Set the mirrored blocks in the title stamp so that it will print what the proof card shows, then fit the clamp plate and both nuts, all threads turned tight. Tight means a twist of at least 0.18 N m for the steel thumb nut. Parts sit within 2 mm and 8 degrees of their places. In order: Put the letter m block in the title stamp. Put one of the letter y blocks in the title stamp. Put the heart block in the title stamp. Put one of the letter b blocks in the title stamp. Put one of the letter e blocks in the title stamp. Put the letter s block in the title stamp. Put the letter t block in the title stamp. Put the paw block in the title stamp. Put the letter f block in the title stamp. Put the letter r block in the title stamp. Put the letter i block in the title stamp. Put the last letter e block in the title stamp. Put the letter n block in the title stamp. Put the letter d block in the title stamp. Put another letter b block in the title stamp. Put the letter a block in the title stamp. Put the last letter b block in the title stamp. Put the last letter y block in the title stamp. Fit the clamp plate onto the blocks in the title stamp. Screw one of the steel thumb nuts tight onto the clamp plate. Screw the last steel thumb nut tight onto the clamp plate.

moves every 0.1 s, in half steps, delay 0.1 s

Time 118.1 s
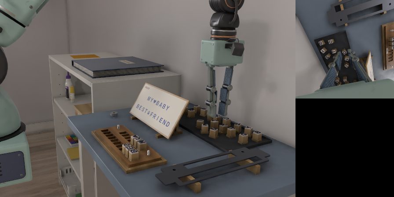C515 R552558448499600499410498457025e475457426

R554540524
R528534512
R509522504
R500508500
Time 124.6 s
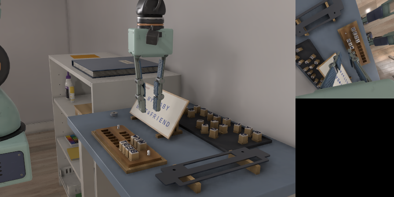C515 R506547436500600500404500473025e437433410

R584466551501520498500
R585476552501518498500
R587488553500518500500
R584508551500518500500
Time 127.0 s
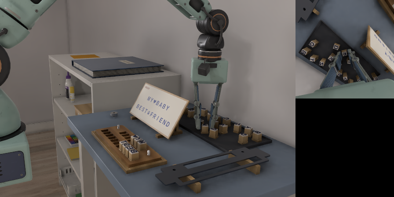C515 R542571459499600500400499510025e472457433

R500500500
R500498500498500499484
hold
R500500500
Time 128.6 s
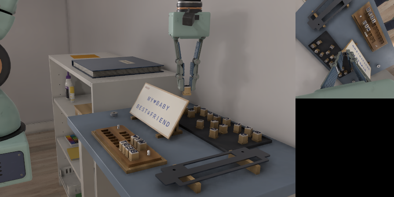C515 R521539448501600500401501485017e443436415

R402518452499480502500
R405528451499480502500
R408538453499480502500
R415548455499480502500
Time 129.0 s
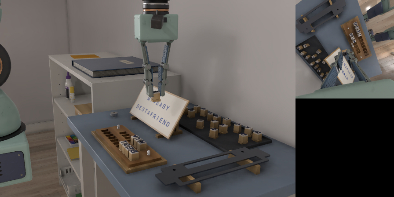C515 R500544437501600500404501470017e428431405

R421564460499480502500
R434574466499482502500
R457578478499488502500
R481572489499494502500
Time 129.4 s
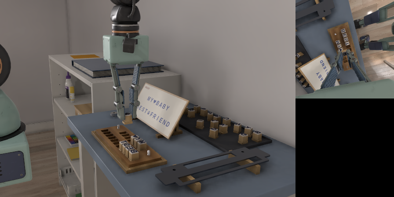C515 R485558429500600500410500457017e426431403

R495550497
R498526499500498500500
R500508500
hold
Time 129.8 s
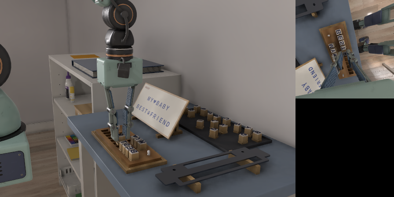C515 R484568428500600500411499455017e431432407

R500500500
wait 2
R500502500
R500506500
R500508500
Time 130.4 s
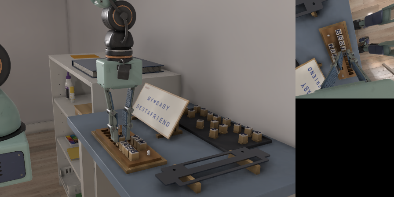C515 R484568428500600500411499455017e431432407

R500508500
R500508500
R500508500
R500506500
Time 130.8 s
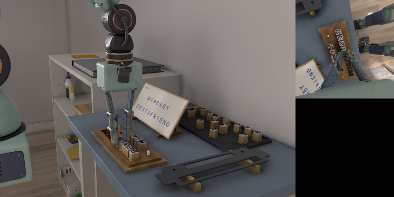C515 R484570428500600500411499455017e433432408

hold
hold
R500502500500500500510
R500502500500500500508
hold
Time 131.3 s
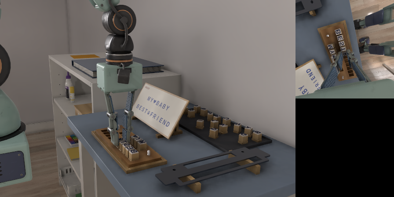C515 R484570428500600500411499455023e433432408

hold
R502482501
R502450504
R512426518500498500500
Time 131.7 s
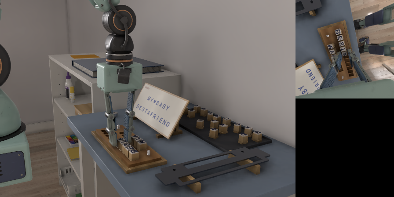C515 R484568428500600500411499455025e429431406

R529418536500494500500
R544428553500494500500
R556442568500494500500
R562458577502494501500
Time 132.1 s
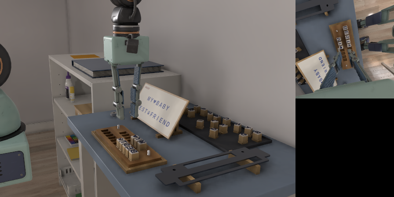C515 R490551436500600500412500452025e428431405

R565468582502494501500
R564478581500494500500
R564484584500494500500
R567492583500494500500
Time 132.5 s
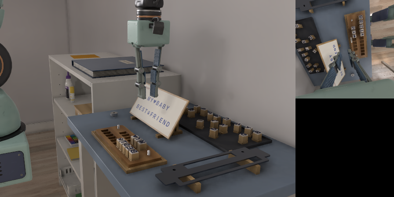C515 R504544454499600499414499448025e440435416

R567496583501494498500
R567500583501494498500
R565504582
R565512582501496498500
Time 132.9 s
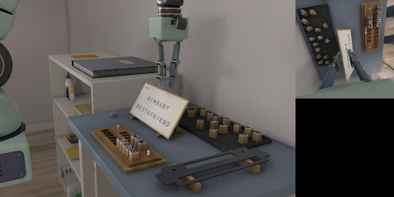C515 R518543472499600499417499445025e453444429

R565516582501494498500
R565522582503494499500
R565528579504494498500
R564538577502494497500
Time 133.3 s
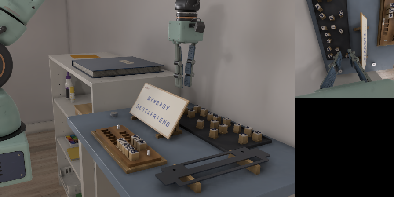C515 R532547490499600499419498442025e467458441

R558550572501494498500
R547560560501494498500
R532564538
R517552521
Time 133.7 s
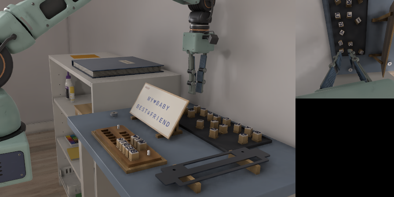C515 R543559504499600499422498438025e477478451

R507532507
R502514501
hold
hold
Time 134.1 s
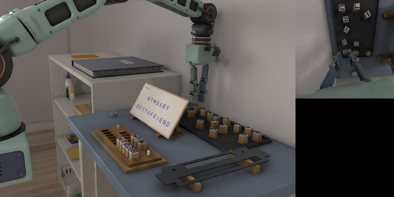C515 R544565506500600499422499438025e478480452

hold
hold
R500512500500498500500
R500522500
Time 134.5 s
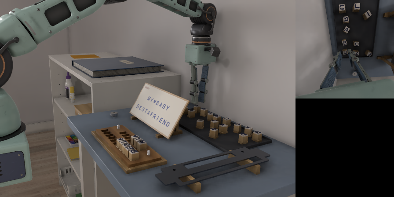C515 R544566506500600500422500438025e478480452

R500526500
R500522500
R498518499
R500510500500500500484
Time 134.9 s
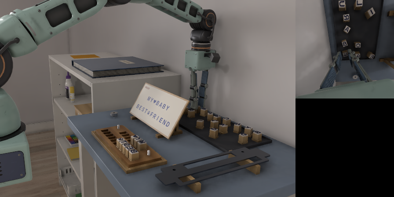C515 R544570506500600500422500437025e478481452

hold
R500500500
hold
R500494500500498500500
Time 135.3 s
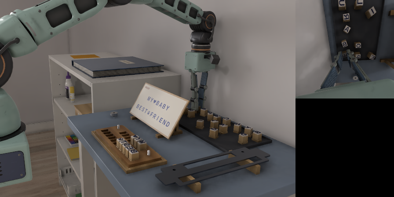C515 R544571506500600500422500437017e478481452

R500466500500494500500
R498434496500486500500
R487416484500462500500
R474414471500438500500e480430458
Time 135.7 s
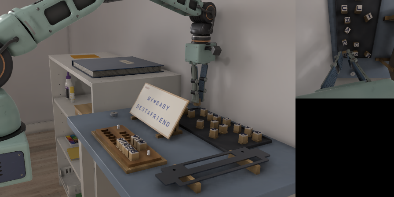C515 R543559504500600500432500427017e476475450

R459426453500426500500
R448442441499426502500
R439456433499424502500
R438468430499426502500
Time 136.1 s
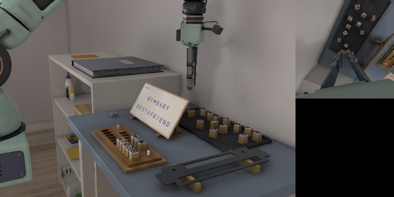C515 R533546492501600500481500402017e468456436

R436476426499424502500
R435482425499426502500
R435488425499426502500
R435492425499424502500
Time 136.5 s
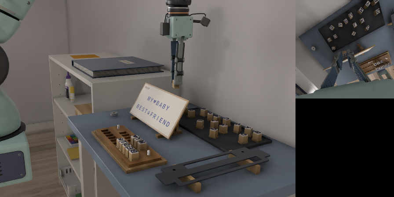C515 R519542476501600500536500407017e456443422

R433498427499424502500
R433502424499424502500
R435506425499426502500
R434510425499426502500
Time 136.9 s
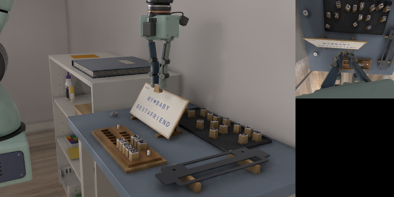C515 R505543460501600501580500440017e443435410

R436516426499424502500
R437522429499424502500
R437530429499424502500
R440536431497424501500
